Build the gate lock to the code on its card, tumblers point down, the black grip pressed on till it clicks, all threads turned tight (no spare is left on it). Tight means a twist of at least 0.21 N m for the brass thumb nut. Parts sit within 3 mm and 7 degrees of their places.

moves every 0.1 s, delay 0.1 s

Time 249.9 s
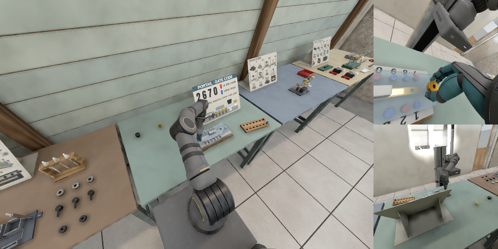C548 R520673379500600500458500409022t513521604i520554605m506556605e499600337

R500499501500577500500
R500499501500577500500t501513497m499489496e496472490
R500499502500577500500
R500499502500577500500
R501499502500577500500
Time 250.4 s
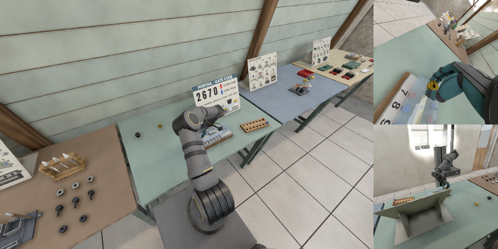C547 R520673379500600499401500489020t514522604i521554605m506556606e498590333

R501499501500577500500e475468473
R502499501500577499500
R502499501500577499500t498514496
R502500500500577499500e466475459
R502500500500577499500
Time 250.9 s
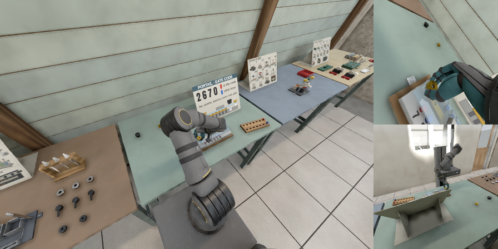C547 R520673379499600499439500579021t515521604i520554605m506554605e488578322

R502500499500577499500
R503500499500577499500t497515495m499493497
R503501498500577499500
R503500499500577499500
R503498500501577498500
